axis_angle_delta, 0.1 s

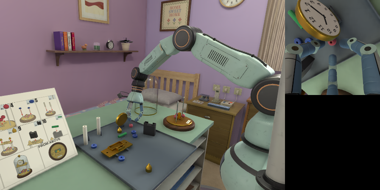R 592 60 902, -11 31 -94, 31 -89 -33, 34, tips 0 -25 147, 21 12 147, -21 13 147. Base. Camera -68 681 1298, 66 -70 -27, -72 -69 3

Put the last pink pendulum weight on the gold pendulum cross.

position: 0.0 0.0 0.1; rotation: 0.87 -0.49 0.02 0.5; gripper: 3.4; index: 0.0 0.0 0.0; middle: 0.0 0.0 0.0
base: 0.0 0.0 0.0
